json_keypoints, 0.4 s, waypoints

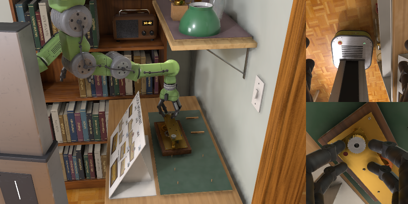R 404 -532 109, 0 0 -100, -30 -95 0, 31, tips 18 -23 147, 18 23 146, -18 23 146, -18 -23 147. L 457 -44 258, 0 0 -100, 0 -100 0, 126, tips 18 74 147, 18 -74 147, -18 -74 147, -18 74 147. Base. Camera -1007 -614 983, 86 10 -50, 11 -99 0
{"right": {"points": [403.9, -531.8, 228.9, 411.3, -507.7, 108.9, 396.3, -555.9, 108.9], "thumb": [17.9, -23.2, 146.8], "index": [18.4, 23.3, 146.3], "middle": [-18.4, 22.9, 146.2], "ring": [-18.4, -22.9, 146.8]}, "left": {"points": [457.6, -43.8, 378.2, 457.4, -116.7, 258.0, 457.3, 29.4, 258.3], "thumb": [18.4, 74.0, 146.6], "index": [18.4, -74.1, 146.5], "middle": [-18.4, -74.1, 146.5], "ring": [-18.4, 74.1, 146.5]}, "base": [0.0, 0.0, 0.000]}

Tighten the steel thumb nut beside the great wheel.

{"right": {"points": [404.0, -536.0, 228.6, 406.6, -510.7, 108.6, 400.8, -561.2, 108.6], "thumb": [17.9, -23.3, 146.8], "index": [18.4, 23.4, 146.2], "middle": [-18.4, 22.3, 146.1], "ring": [-18.4, -23.2, 146.9]}, "left": {"points": [457.7, -43.7, 378.1, 457.6, -116.6, 258.0, 457.6, 29.5, 258.1]}}
